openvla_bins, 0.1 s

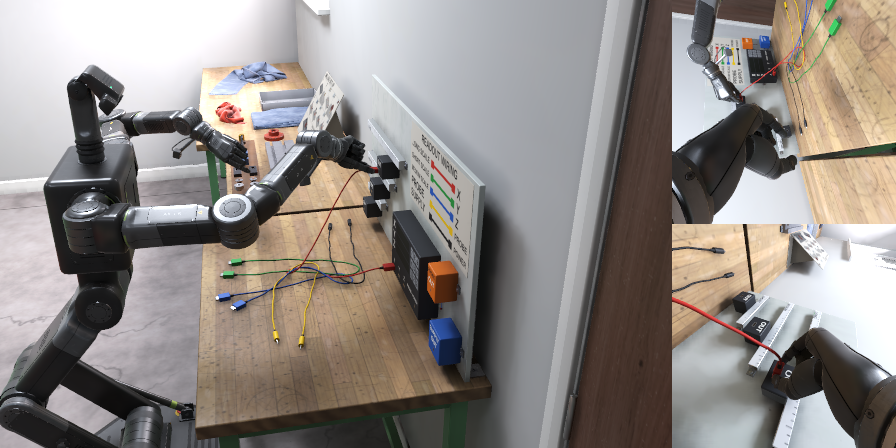R 90 -153 1724, 87 37 32, -18 -38 91, 8, tips 16 31 124, 16 62 125, 6 45 63, -10 43 56, -22 42 51. L -290 -176 1982, 64 46 62, -49 -37 79, 19, tips 15 -23 124, 15 -71 125, 6 -43 74, -10 -40 66, -21 -39 60. Base. Camera 908, -3 -90 -44

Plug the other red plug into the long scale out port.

128 128 128 129 131 121 0 128 128 128 128 128 128 128 128 128 128 128 128 128 128 128 128 128 128 128 128 128 50 128 128 128 128 128 128 128 128 128 128 128 128 128 128 128 128 128 128
